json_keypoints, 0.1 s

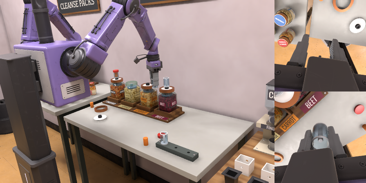R 516 -196 223, 0 -1 -100, -48 -88 1, 33. L 380 330 262, 0 0 -100, 0 -100 0, 46. Base. Camera -442 -1056 593, 66 69 -30, 70 -71 -9
{"right": {"points": [516.6, -195.6, 343.3, 528.7, -173.1, 223.1, 503.2, -219.5, 223.5]}, "left": {"points": [380.2, 329.9, 382.1, 379.9, 296.8, 262.1, 379.9, 363.0, 262.1]}, "base": [0.0, 0.0, 0.000]}

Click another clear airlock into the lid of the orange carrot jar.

{"right": {"points": [552.1, -146.5, 360.1, 560.7, -127.8, 240.2, 543.2, -164.8, 240.1]}, "left": {"points": [380.3, 330.2, 382.2, 380.0, 296.9, 262.3, 380.0, 363.1, 262.2]}}
